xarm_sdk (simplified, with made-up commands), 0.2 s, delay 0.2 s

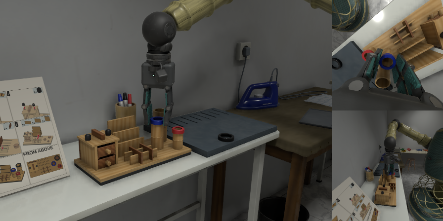R 618 152 110, 1 0 -100, 84 55 0, 38. Camera 21 766 377, 65 -71 -28, -73 -68 2
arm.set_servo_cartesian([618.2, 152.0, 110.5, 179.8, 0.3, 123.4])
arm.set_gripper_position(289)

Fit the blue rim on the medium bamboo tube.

arm.set_servo_cartesian([618.6, 151.9, 100.3, 179.8, 0.3, 123.3])
arm.set_gripper_position(1)
